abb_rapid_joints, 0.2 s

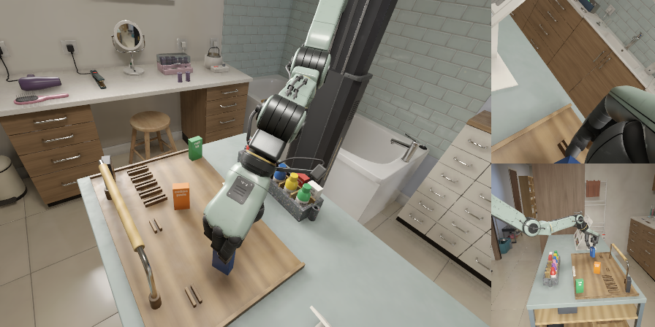R joints -29 44 52 -11 -60 12, 768 357 107, 3 -6 -100, 95 31 1, 8, tips 20 37 148, 21 73 150, 8 54 76, -14 52 68. Torso joints 774. Base. Camera 966 550 527, -57 -55 -61, -75 65 12
MoveAbsJ [-29.0,43.7,51.9,-11.5,-59.7,12.4], vmax, fine, tool0;
g_MoveTo 7.5;
Set_thumb [19.6,37.0,148.4];
Set_index [21.5,73.1,149.7];
Set_middle [8.3,54.3,75.7];
Set_ring [-13.6,52.1,67.6];
Set_torso [774.4];
Set_base [0.0,0.0,0.0];

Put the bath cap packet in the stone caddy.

MoveAbsJ [-30.0,38.8,62.8,-12.8,-66.3,14.1], vmax, fine, tool0;
g_MoveTo 0.0;
Set_thumb [20.6,45.7,146.4];
Set_index [23.1,64.2,147.5];
Set_middle [8.3,54.3,75.6];
Set_ring [-13.6,52.2,67.6];
